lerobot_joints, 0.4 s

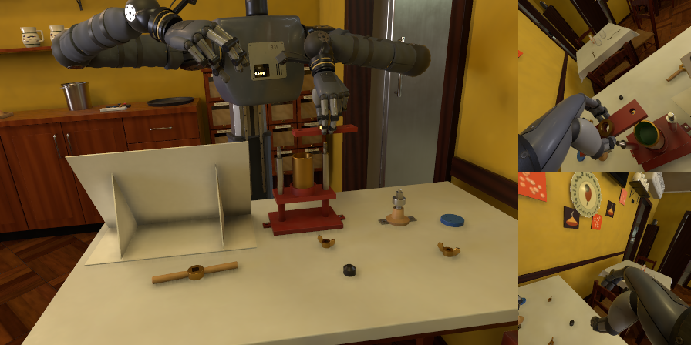R joints 107 81 -95 117 -83 36 -147, 527 -248 435, 20 54 -81, 93 15 34, 59, tips 15 10 124, 24 84 125, 6 84 125, -10 40 66, -22 39 60. L joints 76 26 -79 126 46 -95 79, 443 10 274, -1 0 -100, -97 24 0, 32, tips 15 -23 124, 24 -70 125, 6 -70 126, -10 -42 56, -22 -42 51. Torso joints 739. Camera 1201 -457 465, -89 33 -33, 37 93 -6
{"right_j1.pos": 107.0, "right_j2.pos": 81.3, "right_j3.pos": -94.8, "right_j4.pos": 117.4, "right_j5.pos": -83.1, "right_j6.pos": 36.1, "right_j7.pos": -147.1, "right_grip.pos": 62, "right_thumb_x.pos": 14.7, "right_thumb_y.pos": 9.5, "right_thumb_z.pos": 124.3, "right_index_x.pos": 23.9, "right_index_y.pos": 83.7, "right_index_z.pos": 125.5, "right_middle_x.pos": 6.0, "right_middle_y.pos": 84.3, "right_middle_z.pos": 125.3, "right_ring_x.pos": -9.9, "right_ring_y.pos": 40.5, "right_ring_z.pos": 65.8, "right_little_x.pos": -21.5, "right_little_y.pos": 38.9, "right_little_z.pos": 59.6, "left_j1.pos": 76.5, "left_j2.pos": 26.4, "left_j3.pos": -78.8, "left_j4.pos": 126.0, "left_j5.pos": 46.4, "left_j6.pos": -95.3, "left_j7.pos": 78.7, "left_grip.pos": 33, "left_thumb_x.pos": 15.4, "left_thumb_y.pos": -22.8, "left_thumb_z.pos": 124.3, "left_index_x.pos": 23.6, "left_index_y.pos": -69.9, "left_index_z.pos": 125.3, "left_middle_x.pos": 6.0, "left_middle_y.pos": -69.9, "left_middle_z.pos": 125.6, "left_ring_x.pos": -10.1, "left_ring_y.pos": -42.3, "left_ring_z.pos": 56.2, "left_little_x.pos": -21.7, "left_little_y.pos": -41.7, "left_little_z.pos": 51.3, "t1.pos": 739.4}

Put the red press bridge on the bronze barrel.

{"right_j1.pos": 106.9, "right_j2.pos": 81.3, "right_j3.pos": -94.9, "right_j4.pos": 117.6, "right_j5.pos": -83.4, "right_j6.pos": 35.9, "right_j7.pos": -146.8, "right_grip.pos": 62, "right_thumb_x.pos": 14.7, "right_thumb_y.pos": 9.4, "right_thumb_z.pos": 124.3, "right_index_x.pos": 24.0, "right_index_y.pos": 84.0, "right_index_z.pos": 125.5, "right_middle_x.pos": 6.0, "right_middle_y.pos": 84.4, "right_middle_z.pos": 125.3, "right_ring_x.pos": -9.9, "right_ring_y.pos": 40.5, "right_ring_z.pos": 65.7, "right_little_x.pos": -21.2, "right_little_y.pos": 39.0, "right_little_z.pos": 59.1, "left_j1.pos": 74.6, "left_j2.pos": 17.6, "left_j3.pos": -82.3, "left_j4.pos": 126.0, "left_j5.pos": 42.6, "left_j6.pos": -99.1, "left_j7.pos": 84.6, "left_grip.pos": 18, "left_thumb_x.pos": 18.2, "left_thumb_y.pos": -51.8, "left_thumb_z.pos": 114.2, "left_index_x.pos": 22.5, "left_index_y.pos": -55.8, "left_index_z.pos": 121.3, "left_middle_x.pos": 5.5, "left_middle_y.pos": -54.9, "left_middle_z.pos": 120.1, "left_ring_x.pos": -10.6, "left_ring_y.pos": -41.9, "left_ring_z.pos": 56.7, "left_little_x.pos": -21.1, "left_little_y.pos": -40.9, "left_little_z.pos": 51.9, "t1.pos": 740.9}
